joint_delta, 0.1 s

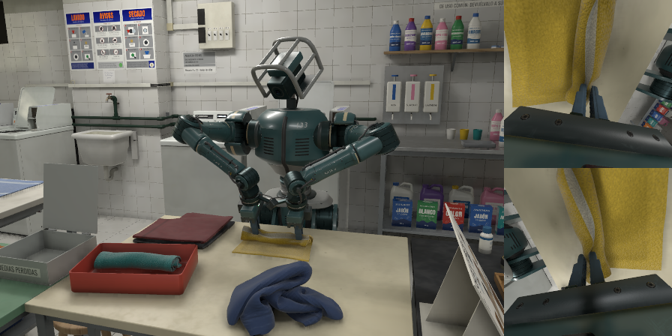R joints 102 16 -121 96 121 -68 -25, 368 -45 866, -35 2 -94, 94 -1 -35, 8. L joints 100 27 -119 101 115 -72 -27, 366 104 861, -35 -1 -94, -94 0 35, 8. Torso joints 372. Base. Camera 1731 385 1397, -93 -30 -22, -30 95 -2

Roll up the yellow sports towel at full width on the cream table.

R468491517425548436443496 L477480508427557448443497 B500500500
